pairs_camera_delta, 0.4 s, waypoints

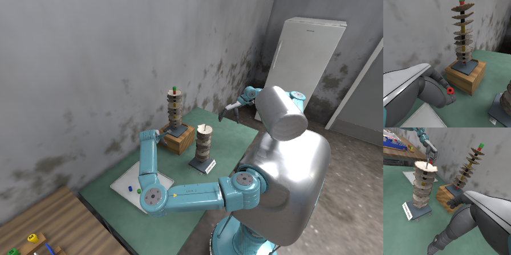R 247 -44 1153, -8 94 34, -99 -12 9, 96, tips 15 -13 123, 24 106 124, 7 106 125. L -153 85 988, 40 54 74, 50 55 -67, 4, tips 16 -33 124, 16 -60 125, 6 -44 63. Base. Camera 930, 4 -79 -61

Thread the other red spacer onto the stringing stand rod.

R: position x=+0 y=+0 z=+0 thumb thumb_x=+0 thumb_y=+0 thumb_z=+0 index index_x=+0 index_y=+0 index_z=+0 middle middle_x=+0 middle_y=+0 middle_z=+0 | L: position x=+79 y=-49 z=-8 rotation rx=-0.4 ry=+14.1 rz=+10.9 grip=-4 thumb thumb_x=+1 thumb_y=-13 thumb_z=-4 index index_x=+2 index_y=+12 index_z=-4 middle middle_x=+0 middle_y=+0 middle_z=+0
